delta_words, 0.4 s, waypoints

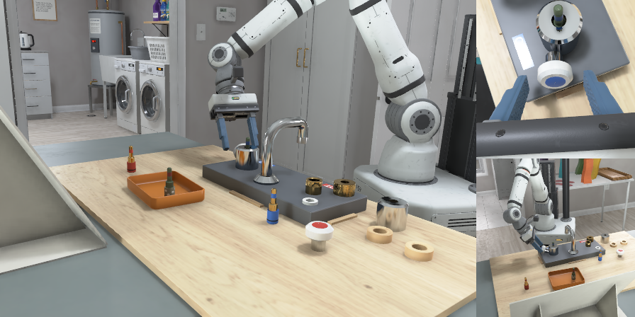R 12 237 1035, 20 83 -52, -94 1 -35, 62. Camera 1117, 1 26 97, 100 -3 0

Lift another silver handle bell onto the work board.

R right 6 down 21 near 13 tipaway 0
